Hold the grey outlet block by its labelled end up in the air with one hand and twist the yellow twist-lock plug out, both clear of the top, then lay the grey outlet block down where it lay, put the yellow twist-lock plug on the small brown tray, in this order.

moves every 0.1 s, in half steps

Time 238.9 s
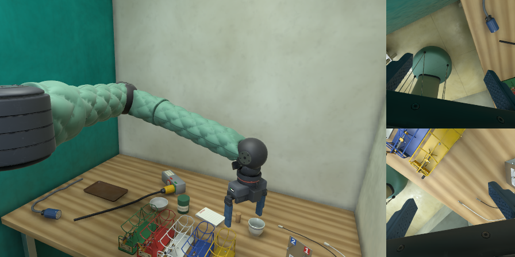C518 R543631424500600500587500549110e439553487 L326591458500600500587500549110e280444382

R499496497 L499498497
L503494502
L524482521506500499500
L558462553515502496500
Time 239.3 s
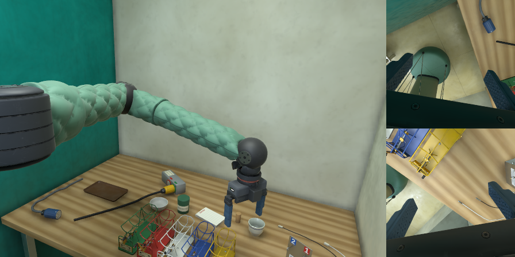C518 R543631424500600500587500549110e439553487 L329589462501600502587498549110e281444382

L602436589522504493500
L637410615527504489500e541524539
L676382629533504483500e549528545
L703356628536502478500e557528545
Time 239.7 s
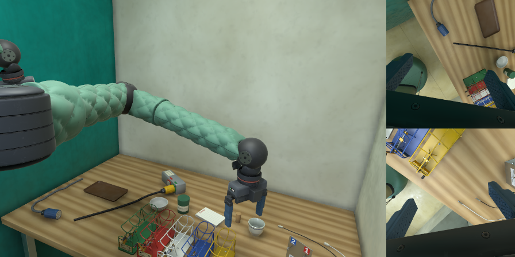C518 R544631424500600500587500549110e439553487 L360570486510597521587481545110e290445387

L718336616538502472500e565530543
L722320599535502468500e568530543
L711314576532500466500e567532540
L682328551527500467500e559532537
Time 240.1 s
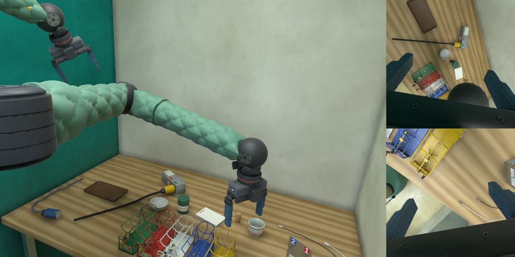C518 R544631424500600500587500549110e439553487 L404535506529586542581455538110e303448392

L650350535521500468500e552534534
L608382521515498474500e542530530
L569418512511498481500e530528527
L532458502507500490500
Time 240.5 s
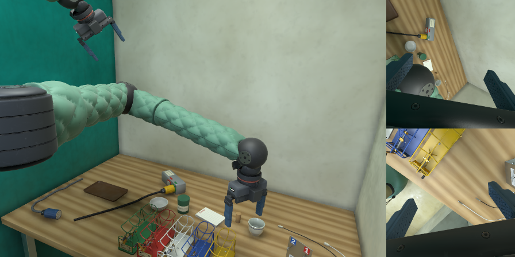C518 R544631424500600500587500549110e438553487 L424514511541577550573440534110e311449395

hold
hold
L499496494
L501496496
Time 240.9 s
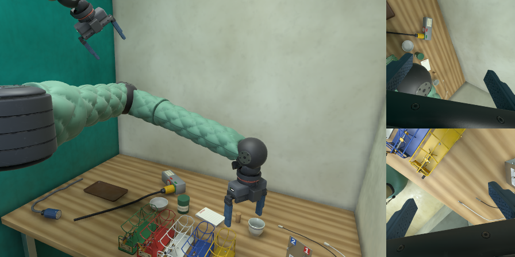C518 R543631424500600500587500549110e438553487 L425513511541576550572439533110e311449395

hold
hold
L497494493
hold
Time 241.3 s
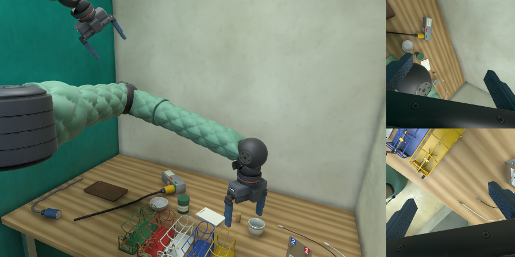C518 R544631424500600500587500549110e438553487 L425513511541576550572439533110e311449395

L497494493
hold
hold
R489504519500500500480
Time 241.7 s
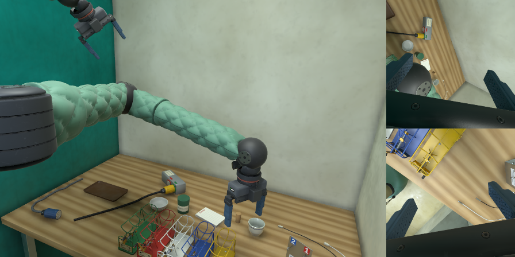C518 R543631424500600500587500549110e438553487 L425513510541576550572439533110e311449394

R477510545
R463516574
R455518590
R452520598 L496496495
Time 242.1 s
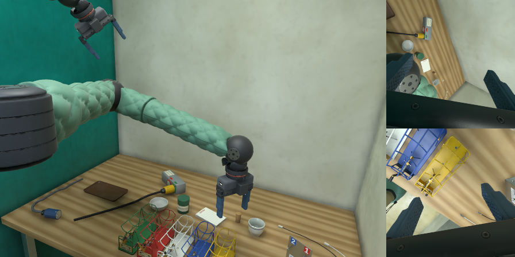C518 R536635441500600499587500549090e426551488 L425513511542576550572439533110e311449394

R454522599500498500500e417502498
R452522600e420508495
R451522602
R452522600 L502496494
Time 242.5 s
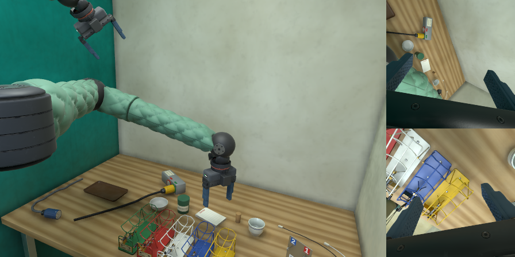C518 R526640462500600499587500550090e410551487 L425513510541576550572439533110e311449394

R455522597
R454522599503498499500
R452522600
R450522601
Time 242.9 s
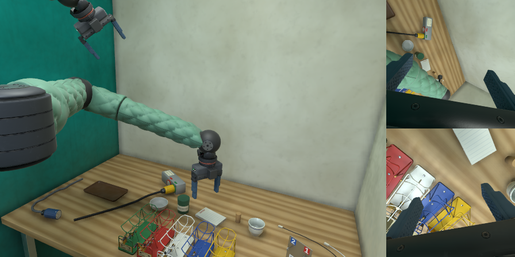C518 R516646483500600500586500551090e398550485 L425513510541576550572439533110e311449394

R451520599
R454520599
R455520597
R455522597502498501500
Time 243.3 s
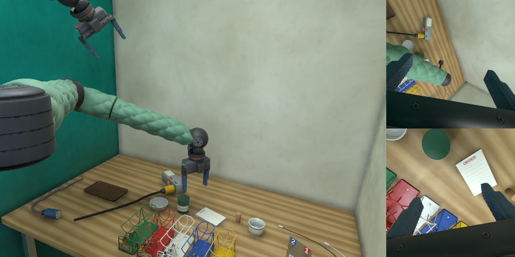C518 R507651504500600500586500551090e391551484 L425513510541576550572439533110e312449394

R452522600
R452520600
R452520600
R452520600
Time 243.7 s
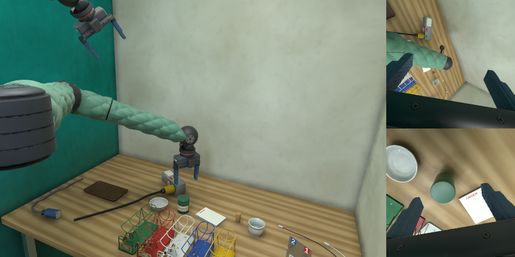C518 R497656526500600500586500551090e387553482 L425513510541576550572439533110e312449394

R454522599
R454520599500498500500
R452522600
R454520599
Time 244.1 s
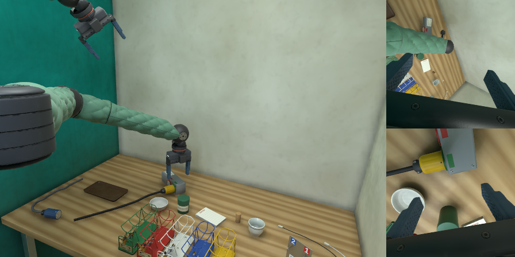C518 R487661547500600499585501552090e388558482 L425513510541576550572439533110e312449394

R455520597
R452520600
R454518594503498499500
R461516580
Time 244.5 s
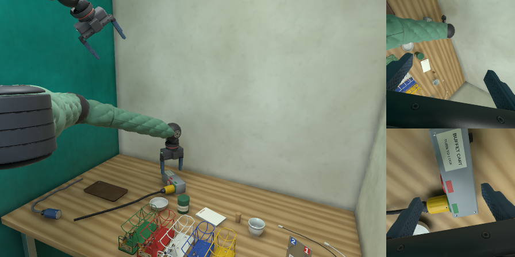C518 R478666568500600499585500553090e393563482 L425513510541576550572439533110e312448394

R470510559
R485502531
R494498508
hold
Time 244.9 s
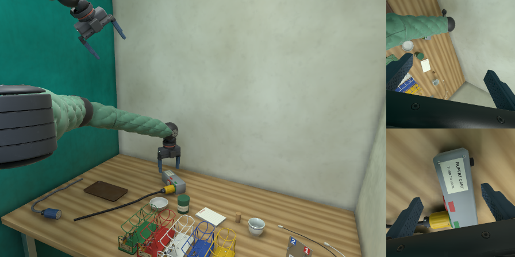C518 R475668574500600500585500553090e397566483 L425513510541576550572439533110e311448394

hold
hold
hold
R502494497
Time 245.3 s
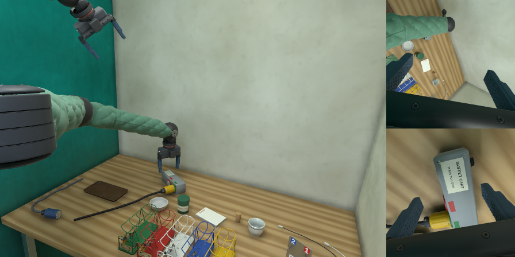C518 R475668574500600500585500553090e397566483 L425513510541576550572439533110e311448394

R502492494
hold
hold
hold
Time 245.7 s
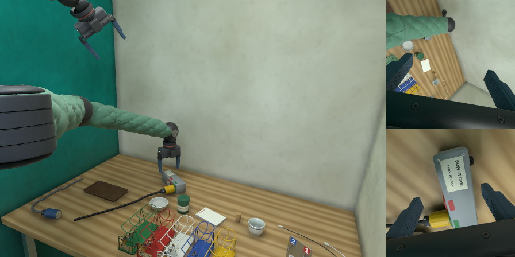C518 R475667573500600500585500553090e397565483 L425513510541576550572439533110e312448394

hold
R506510506500500500495
R512528515
R511552512
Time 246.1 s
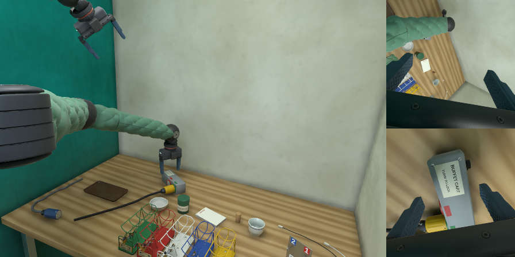C518 R477672576500600500585500553085e401568483 L425513510542576550572439533110e312448394

R504566505
R501564498
R498548496
R498528496
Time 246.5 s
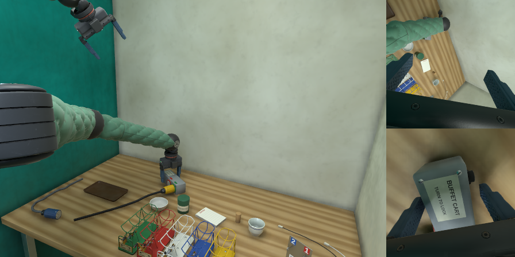C518 R477685576500600500585500553085e406577482 L425513510541576550572439533110e311448394

R498520496
R501508496
hold
R499496497
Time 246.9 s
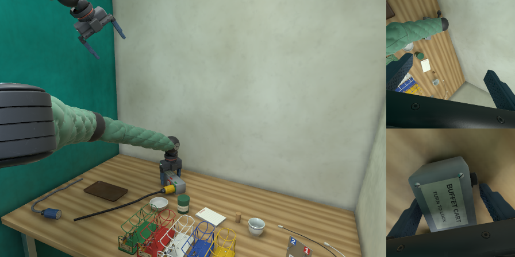C518 R477687576500600500585500553085e408579481 L425513510541576550572439533110e311448394

R498496499500500500460
R498496496500500500460
R498494496500500500460 L498496496
R498494496502500501460
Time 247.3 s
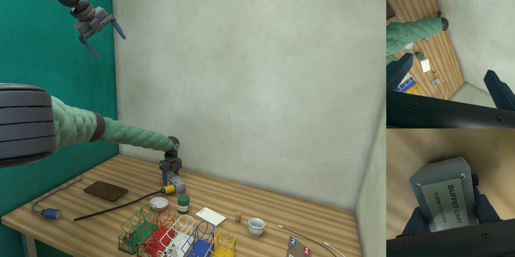C518 R477687576500600500585500553056e408579481 L425513510541576550572439533110e311448394

R499494497502500501490
R499494497500500500490
R499494497500500500490
hold
hold
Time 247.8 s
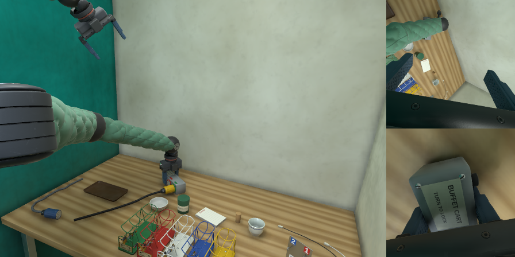C518 R477687576500600500585500553056e408579481 L425513510541576550572439533110e311448394

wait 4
R498492496
hold
hold
R498492496
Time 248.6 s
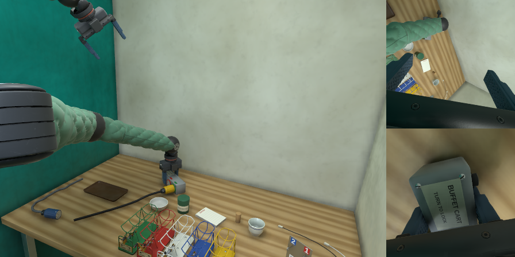C518 R477687576500600500585500553056e408579481 L425513510541576550572439533110e311448394

hold
R498488496
R501466496497500498500
R502440494494498494500
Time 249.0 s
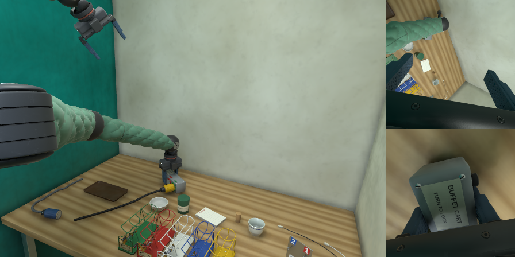C518 R477684576501600499585500553056e407578481 L425513511541576550572439533110e311448394

R499408490491496492500
R496388485488496489500
R490388479484494487500
R489406473479492484500
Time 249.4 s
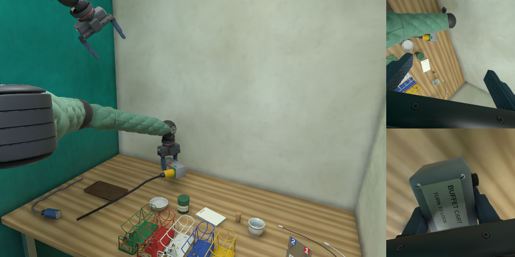C518 R476664573509599492583497556056e397568482 L425513510542576550572439533110e311448394

R488426471474490481500
R492438473471488476500
R492442473469488475500
R488440471469488475500
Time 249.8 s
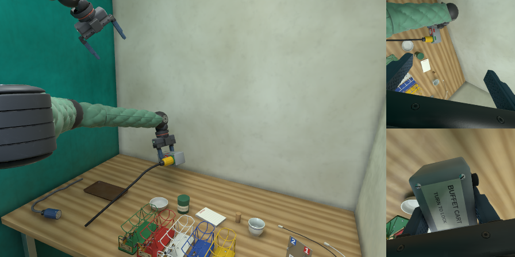C518 R474652568526593474577496563056e389568480 L425513511541576550572439533110e312449394

R487434465469488475500
R486432464469486475500
R484428463469486475500
R484428463468488472500
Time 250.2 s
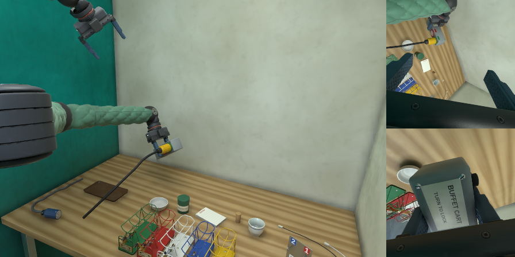C518 R471638562545580460570496571056e380571477 L425513510541576550572439533110e311448394

R484428463468488472500
R484430466469488475500
R484428466469488475500
R484426466467488473500
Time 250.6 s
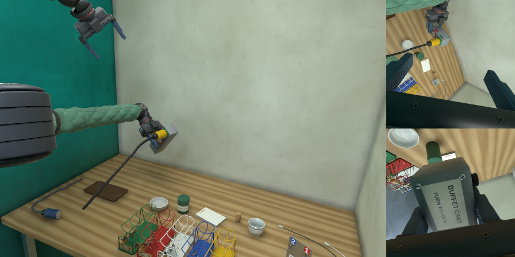C518 R468625555562561450563499577056e372575472 L425513510541576550572439533110e312449394

R483426467467488473500
R483424467470488473500
R482424469470488473500e487526484
R484426470470486473500
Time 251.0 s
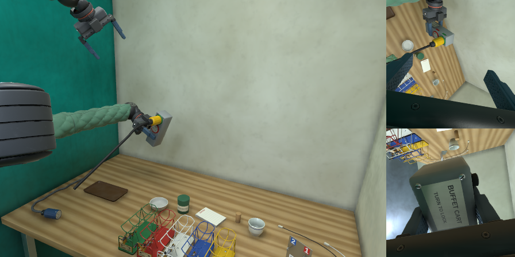C518 R465611549576537446556505582056e364581467 L425513510541576550572439533110e312448394

R484424473473484472500
R486428474477484473500
R486430478484480473500
R486432481490474472500
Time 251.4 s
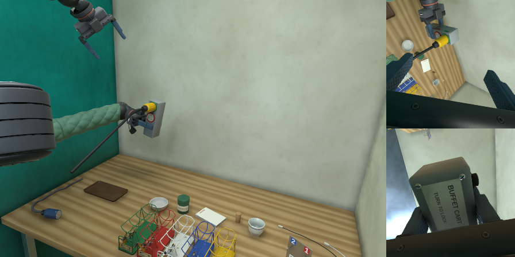C518 R462597545587515454546506589056e355588459 L425513510541576550572439533110e312449394

R486432481491472470500
R486432481493472471500
R487432484493472471500e477544456
R484434485493472471500
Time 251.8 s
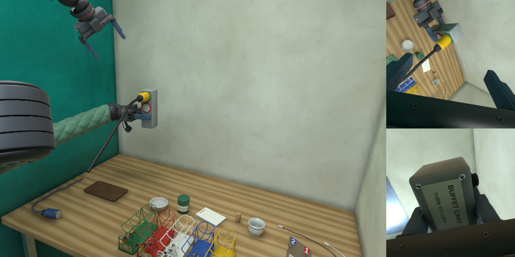C518 R459584542596494472528503596056e346597447 L425513510541576550572439533110e312449394

R487432484493472471500
R484432485493472471500
R484432485493472471500
R484432485491472470500
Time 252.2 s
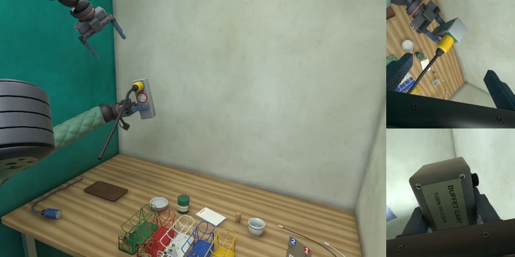C518 R456571540596474492509504599056e342607436 L425513510541576550572439533110e312449394

R484432485493472471500
R484432485493472471500e522566459
R482432483493472471500e545584458
R481432485493472471500e565596459
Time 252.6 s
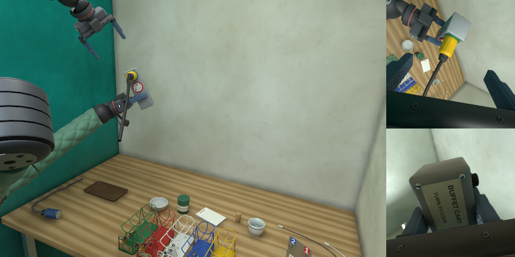C518 R453558537589456513490510599056e345621426 L425513510542576550572439533110e312449394

R481434485493472471500e564584465
R481434485493472471500e553566470
R483444486494476477500e540546479
R486456488495482482500e535532487
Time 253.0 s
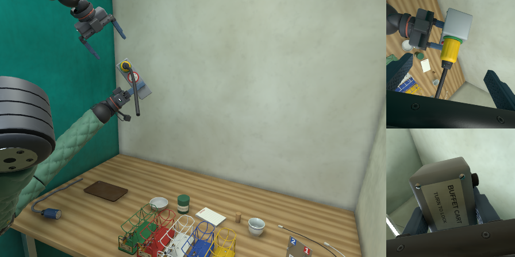C518 R449547535575442530475517595056e354634419 L425513510541576550572439533110e312449394

R491474492498490489500e524520497
hold
R499494497
hold
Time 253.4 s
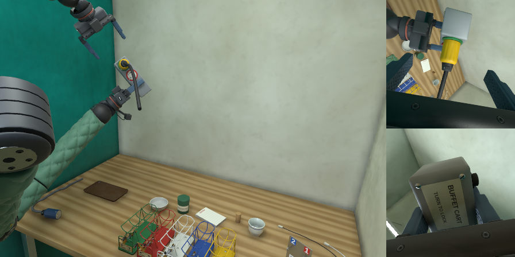C518 R448545535572439533473518594056e357637417 L425513510541576550572439533110e312449395

hold
hold
R501496496
R501496496
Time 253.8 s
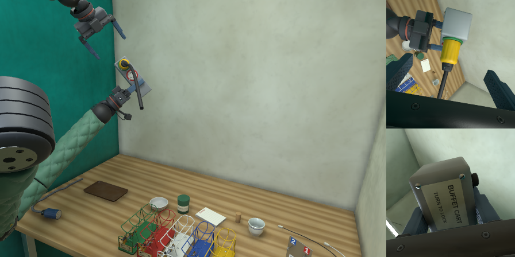C518 R448545535573439533473518595056e357637418 L425513510541576550572439533110e312449394

R501496496
R501494496497500501500
hold
hold
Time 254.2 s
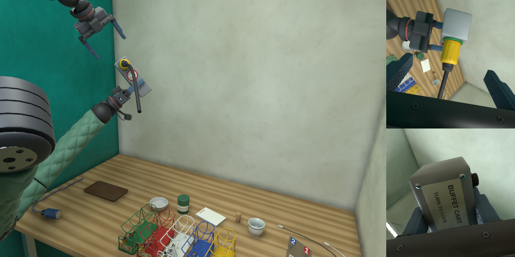C518 R448545535573440533473519594056e357637417 L425513510541576550572439533110e312449395

hold
hold
hold
hold
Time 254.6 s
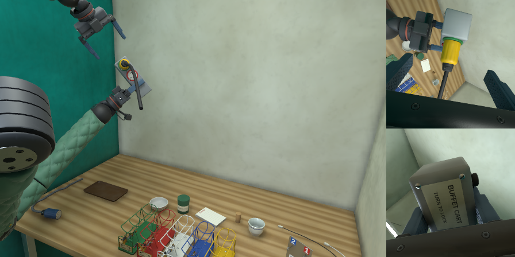C518 R448545535573440533473519594056e357637417 L425513510541576550572439533110e312449394

hold
hold
hold
Re523510506
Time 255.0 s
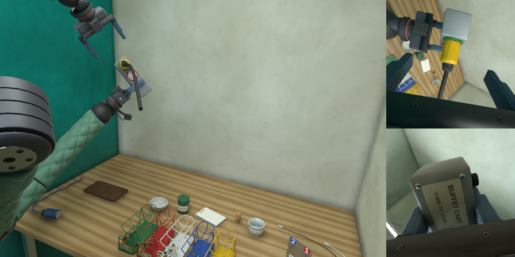C518 R448545535573440533473519594056e357637417 L425513510541576550572439533110e312449395

Re540524505
Re554532505
Re559532505
Re562530505
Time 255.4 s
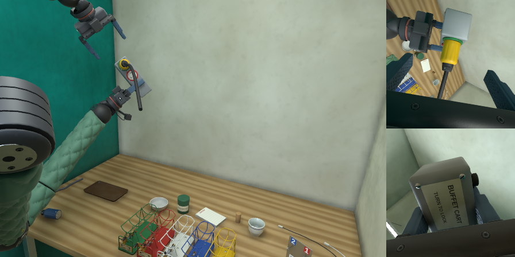C518 R448545535573440533473519594056e365643417 L425513510541576550572439533110e312449395

Re566530505
Re569530505
Re573528505
Re577526508
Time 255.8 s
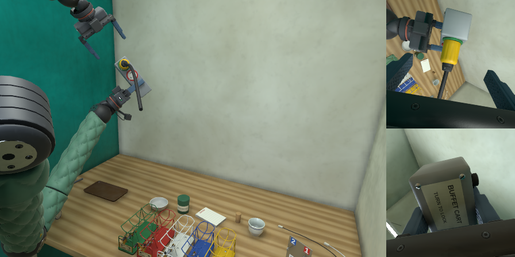C518 R448545535573440533473519594056e378649416 L425513510541576550572439533110e312449394

Re580524510
Re584522510
R494486494e565514510 L498496496500500500460
R485472483 L498496496500500500460
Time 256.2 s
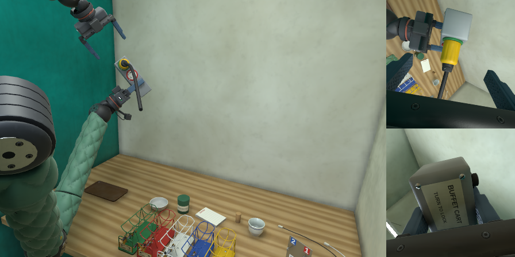C518 R448544534573440533473519594056e394654417 L425513511541576550572439533110e312449395

R473452472 L497496493500500500460
R462434460 L496494492500500500461
R460430459
R468440462
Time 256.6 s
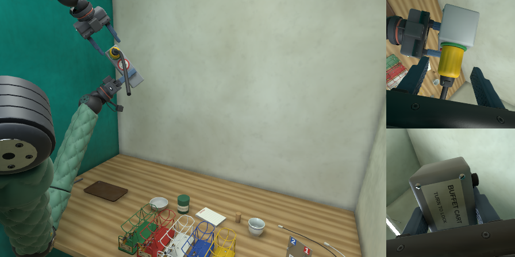C518 R441533528573440533473519594056e385651417 L424513510541576550572439533065e312449394

R480456472 L502498497
R487470480
R493478486
hold
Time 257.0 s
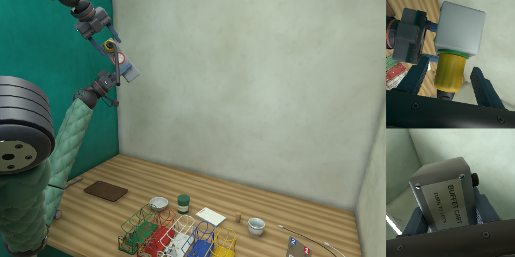C518 R438528524573440533473519594056e380649418 L425513510541576550572439533065e312449395

hold
L497494493501500498460
R498492496 L497494493501500498460
L498496496500500500460
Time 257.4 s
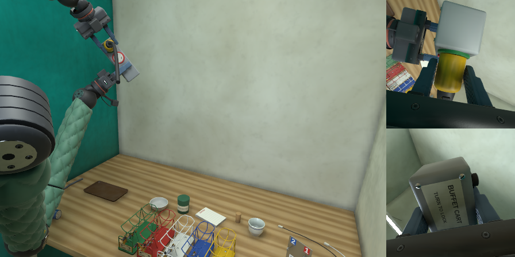C518 R438528524573440533473519594056e380649418 L425513510542576550572439533038e312449395

L499496497502500501460
hold
hold
R499494494 L499496494500500500500
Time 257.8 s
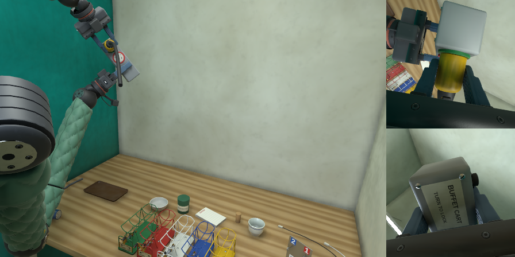C518 R438528524573440533473519594056e380649418 L425513510542576550572439533037e312449395

hold
hold
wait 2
L499498497
hold
